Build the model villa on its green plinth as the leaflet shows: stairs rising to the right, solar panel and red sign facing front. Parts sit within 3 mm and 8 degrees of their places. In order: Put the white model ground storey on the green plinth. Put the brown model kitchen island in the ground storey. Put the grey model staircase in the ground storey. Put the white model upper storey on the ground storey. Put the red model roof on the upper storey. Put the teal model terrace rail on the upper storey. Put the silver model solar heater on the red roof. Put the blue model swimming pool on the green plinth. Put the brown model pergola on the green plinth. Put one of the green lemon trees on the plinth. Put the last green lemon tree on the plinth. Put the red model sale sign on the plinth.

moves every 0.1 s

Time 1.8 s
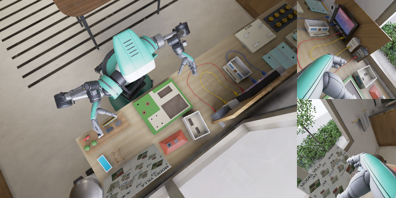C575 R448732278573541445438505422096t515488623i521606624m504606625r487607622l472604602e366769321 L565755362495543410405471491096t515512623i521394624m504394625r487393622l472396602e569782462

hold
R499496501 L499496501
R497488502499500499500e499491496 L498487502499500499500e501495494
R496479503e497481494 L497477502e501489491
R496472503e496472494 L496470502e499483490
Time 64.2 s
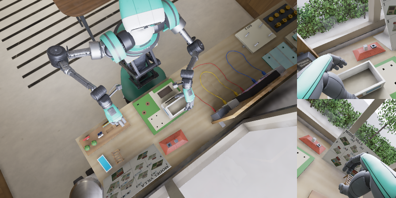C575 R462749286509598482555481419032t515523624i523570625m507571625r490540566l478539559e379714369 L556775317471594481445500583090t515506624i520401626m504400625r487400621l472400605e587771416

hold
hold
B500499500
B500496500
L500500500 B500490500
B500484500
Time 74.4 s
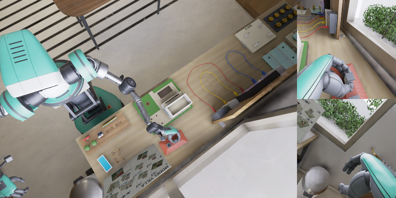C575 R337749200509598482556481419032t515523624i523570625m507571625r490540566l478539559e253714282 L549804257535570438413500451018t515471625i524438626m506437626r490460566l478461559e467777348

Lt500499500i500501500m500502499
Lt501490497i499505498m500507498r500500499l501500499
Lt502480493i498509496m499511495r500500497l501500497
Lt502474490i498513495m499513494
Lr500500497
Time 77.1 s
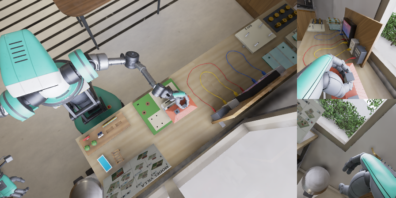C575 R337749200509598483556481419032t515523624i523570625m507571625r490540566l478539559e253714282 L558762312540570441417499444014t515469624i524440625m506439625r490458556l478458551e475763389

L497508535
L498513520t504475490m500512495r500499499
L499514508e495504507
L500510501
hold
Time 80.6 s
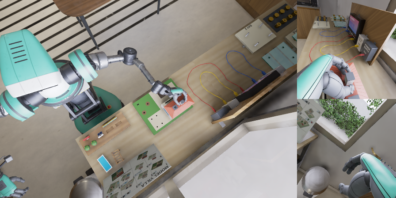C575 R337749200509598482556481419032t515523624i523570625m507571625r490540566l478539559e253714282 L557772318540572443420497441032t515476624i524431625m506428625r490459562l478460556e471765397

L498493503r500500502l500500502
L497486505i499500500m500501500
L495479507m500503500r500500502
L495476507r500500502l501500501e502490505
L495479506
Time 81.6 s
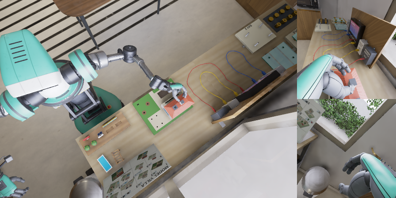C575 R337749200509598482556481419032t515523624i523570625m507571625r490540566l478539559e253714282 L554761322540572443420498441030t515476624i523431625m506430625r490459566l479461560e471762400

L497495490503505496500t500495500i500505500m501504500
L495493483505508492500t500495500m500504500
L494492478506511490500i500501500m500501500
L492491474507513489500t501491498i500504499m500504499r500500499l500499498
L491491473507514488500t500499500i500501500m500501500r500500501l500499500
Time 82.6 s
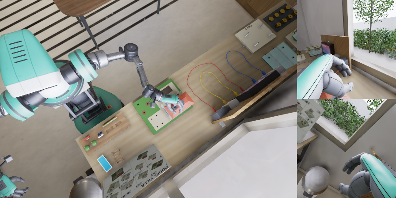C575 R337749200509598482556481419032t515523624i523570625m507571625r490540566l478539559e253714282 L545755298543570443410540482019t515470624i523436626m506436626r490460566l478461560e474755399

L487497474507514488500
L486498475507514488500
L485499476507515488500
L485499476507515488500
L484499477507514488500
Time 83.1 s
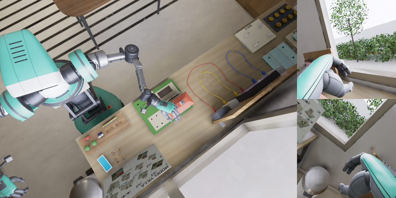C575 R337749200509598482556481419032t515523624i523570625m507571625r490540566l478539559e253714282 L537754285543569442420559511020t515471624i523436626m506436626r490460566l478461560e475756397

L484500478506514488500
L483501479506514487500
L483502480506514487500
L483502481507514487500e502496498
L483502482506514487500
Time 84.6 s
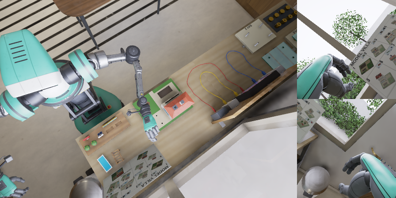C575 R337749200509598482556481419032t515523624i523570625m507571625r490540566l478539559e253714282 L508758261544557430505576565020t515471624i523436626m506436626r490460566l478461560e476754394

L480506492505513486500
L480506493505513486500
L480506494505513486500
L479506496505513486500
L480506496505513486500
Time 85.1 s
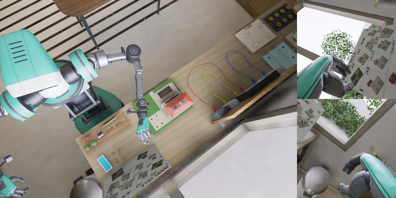C575 R337749200509598482556481419032t515523624i523570625m507571625r490540566l478539559e253714282 L498762257541552425538565566020t515471624i523436626m506436626r490460566l478461560e478749393

L480507497505514486500
L481508498504513486500
L480508499504513486500
L479509499504514486500
L481508500504514486500
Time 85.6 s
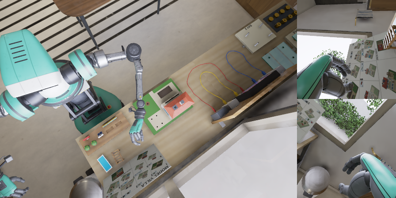C575 R337749200509598482556481419032t515523624i523570625m507571625r490540566l478539559e253714282 L487765256536547419568546557020t515471624i523436626m506436626r490460566l478461560e480743391

L481509501505513486500
L481508501504513486500
L483508502504513487500
L489506501502508492500
L496502500501503497500
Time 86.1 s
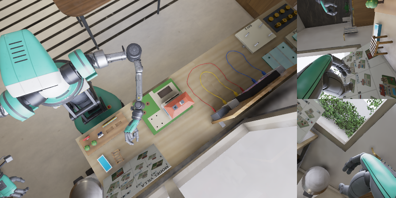C575 R337749200509598482556481419032t515523624i523570625m507571625r490540566l478539559e253714282 L479769257530544416585528545020t515471624i523436626m506436626r490460566l478461560e480741390

L499500500
hold
hold
L493503502501505494500
L486507503502511489500
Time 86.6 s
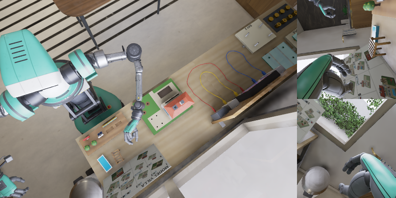C575 R337749200509598482556481419032t515523624i523570625m507571625r490540566l478539559e253714282 L477770257528544415588523541020t515471624i523436626m506436626r490460566l478461560e480741390

L482509503503514486500
L483509504503514486500
L484509504503514486500
L484509505503514486500
L484508505503514486500
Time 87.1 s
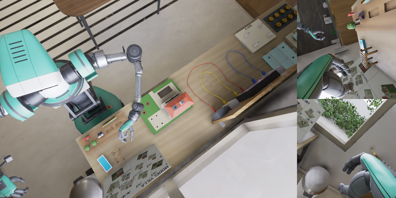C575 R337749200509598482556481419032t515523624i523570625m507571625r490540566l478539559e253714282 L468775259517542411598497518020t515471624i523436626m506436626r490460566l478461560e481740387

L484508506503514486500
L485508506503514487500
L486509506503515487500
L486508506503515487500
L486508506503515487500
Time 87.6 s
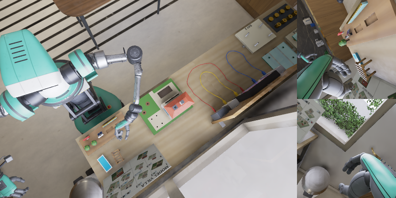C575 R337749200509598482556481419032t515523624i523570625m507571625r490540566l478539559e253714282 L460779262505543410596473492020t515471624i523436626m506436626r490460566l478461560e482740385

L486507507502515487500
L486507507502515487500
L487507507502515487500
L487507507503515488500
L488506507503516488500
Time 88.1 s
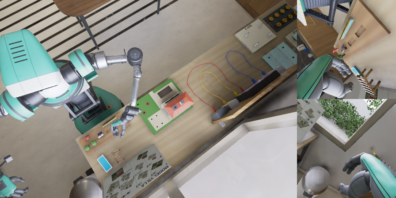C575 R337749200509598482556481419032t515523624i523570625m507571625r490540566l478539559e253714282 L453783266491547412582453466020t515471624i523436626m506436626r490460566l478461560e482739381

L487506507503516488500
L487506507502516488500
L488506508502515488500
L489506508502516488500
L489505507503516489500
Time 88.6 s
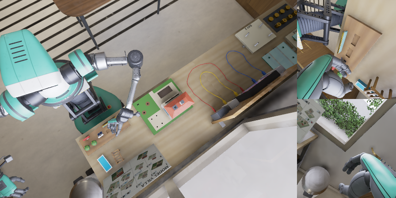C575 R337749200509598482556481419032t515523624i523570625m507571625r490540566l478539559e253714282 L446786270477553418557439445020t515471624i523436626m506436626r490460566l478461560e483738377

L489505507503516489500
L489505507503516489500
L489505508503516489500e501493488
L490504508503516489500
L490504508503516489500
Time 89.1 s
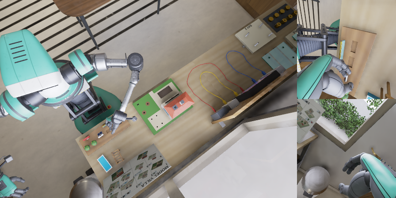C575 R337749200509598482556481419032t515523624i523570625m507571625r490540566l478539559e253714282 L441789275467563429526434429020t515471624i523436626m506436626r490460566l478461560e483736370

L490504508503516489500
L490504507503516489500
L491504507503517489500
L491503508503517489500
L491503508504516489500
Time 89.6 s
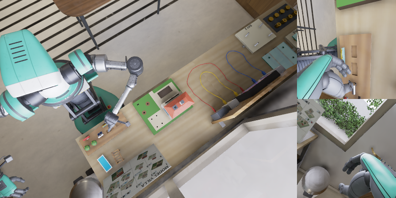C575 R337749200509598482556481419032t515523624i523570625m507571625r490540566l478539559e253714282 L436792279461573443491436424020t515471624i523436626m506436626r490460566l478461560e483734364

L491503508504516489500
L491504508504516489500
L492504508504516489500
L493503508504516489500
L493503509504516489500
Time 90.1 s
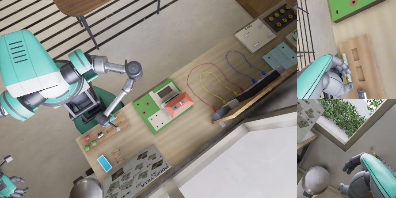C575 R337749200509598482556481419032t515523624i523570625m507571625r490540566l478539559e253714282 L432794284463584460458446427020t515471624i523436626m506436626r490460566l478461560e482732355

L493503509504516489500e497492485
L493503508504515490500
L494503507504513491500
L495502506503510493500
L497501504502507495500
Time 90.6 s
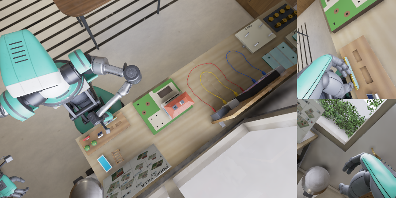C575 R337749200509598482556481419032t515523624i523570625m507571625r490540566l478539559e253714282 L429796289469591473434459437020t515471624i523436626m506436626r490460566l478461560e480730348

hold
L500500501
L500500501500500500500
hold
L500501500
L499507501499501500500
L499514501
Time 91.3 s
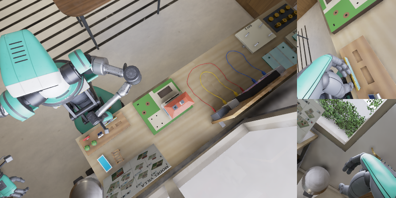C575 R337749200509598482556481419032t515523624i523570625m507571625r490540566l478539559e253714282 L429798289470592474432460438020t515471624i523436626m506436626r490460566l478461560e480730347

L499518502499501500500
L500518501499501500500
L500514501
L500510501
L499508501
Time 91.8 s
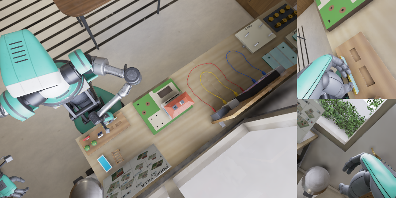C575 R337749200509598482556481419032t515523624i523570625m507571625r490540566l478539559e253714282 L429805290469591473431459440018t515471624i524437625m506437625r490460566l478461560e480733347

L500508500
Lm500498501
Li500498500
Lm500498500
hold
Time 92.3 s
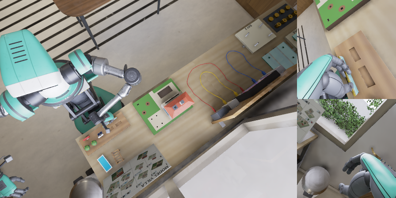C575 R337749200509598482556481419032t515523624i523570625m507571625r490540566l478539559e253714282 L429807290469591473431459440019t515471624i524437625m506436625r490460566l478461560e480734347

Lt501500500i500497500m501498500
hold
hold
hold
Li500498501
hold
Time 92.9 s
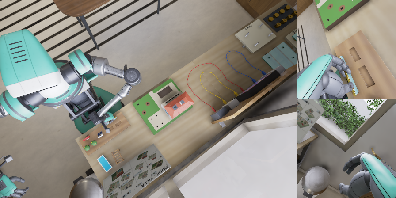C575 R337749200509598482556481419032t515523624i523570625m507571625r490540566l478539559e253714282 L429807289469591473431459440020t515471624i524436625m506436625r490460566l478461560e480734347

L500497500i500498501
L501490500i500498501
L509483500
L522481502
L535483504
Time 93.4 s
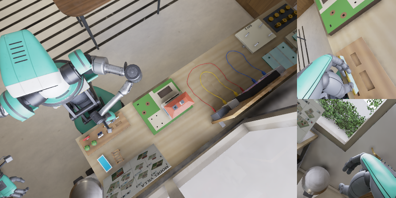C575 R337749200509598483556481419032t515523624i523570625m507571625r490540566l478539559e253714282 L434801290469591473431459440022t515471624i524434626m506434626r490460566l478461560e481732351

L545484506i499501499m500501500e506492536
L551485509e504492539
L553486511m500502500
L552488513i500501500
L551488515501500500500
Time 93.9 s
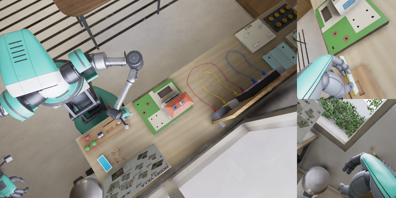C575 R337749200509598482556481419032t515523624i523570625m507571625r490540566l478539559e253714282 L460793295469591473432458440020t515471624i524436625m506435626r490460566l478461560e483730370

L550488519m500502499
L549488521
L548489524
L547489526
L546490528
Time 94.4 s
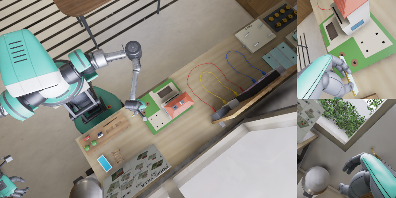C575 R337749200509598482556481419032t515523624i523570625m507571625r490540566l478539559e253714282 L485788306468591473432459440020t515471624i524436625m506436625r490460566l478461560e481731387

L546491529501501500500m501501500
L546492530
L545492529
L545493528i499499500
L547495527
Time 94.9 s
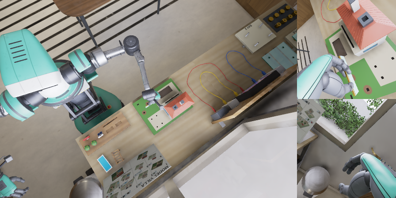C575 R337749200509598482556481419032t515523624i523570625m507571625r490540566l478539559e253714282 L509784321468591474431459440020t515471625i524436625m507435626r490460566l478461560e478733398

L548497525
L550498522
L549499517501500500500
L545501511
L537502506m500502499e507494483
